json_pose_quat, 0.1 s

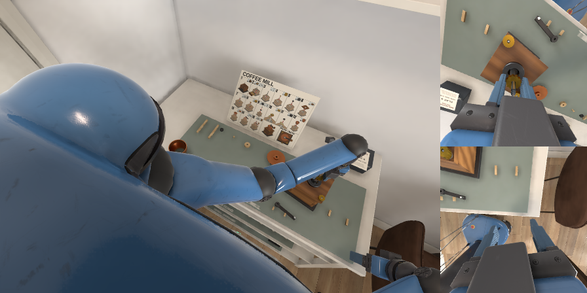R 415 -292 173, 23 11 -97, 43 -90 0, 69. L 587 -42 177, 0 0 -100, -49 87 0, 33. Base. Camera 81 47 882, 40 37 -84, 67 -74 0
{"right": {"position": [0.415, -0.292, 0.173], "rotation": [0.030, -0.968, -0.216, -0.128], "gripper": 0.069}, "left": {"position": [0.587, -0.042, 0.177], "rotation": [0.002, 0.253, -0.968, -0.002], "gripper": 0.033}, "base": [0.000, 0.000, 0.000]}

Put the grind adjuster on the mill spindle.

{"right": {"position": [0.415, -0.291, 0.173]}, "left": {"position": [0.587, -0.042, 0.175], "rotation": [-0.001, 0.007, -1.000, 0.002], "gripper": 0.027}}
